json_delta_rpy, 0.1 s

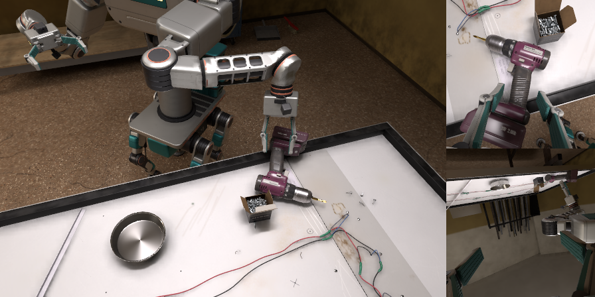R 448 -103 288, 36 93 -7, -93 36 0, 144. L 320 615 106, 26 17 -95, 29 -95 -10, 68. Camera 1010 775 844, -60 -31 -74, -46 89 1

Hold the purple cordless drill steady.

{"left": {"position": {"x": 1.7, "y": 1.8, "z": -10.2}}}
